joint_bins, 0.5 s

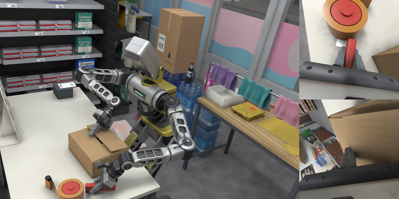R joints 102 9 -101 114 -139 82 21, 461 71 120, 80 20 -57, -58 4 -81, 0. L joints 69 62 -72 84 -89 49 165, 589 318 23, 54 -35 -76, -54 -84 1, 22. Torso joints 269. Base. Camera 1046 1094 956, -61 -65 -46, -77 63 12

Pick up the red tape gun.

61 131 184 128 87 167 72 0 128 128 128 128 128 128 128 1 128 128 128 128
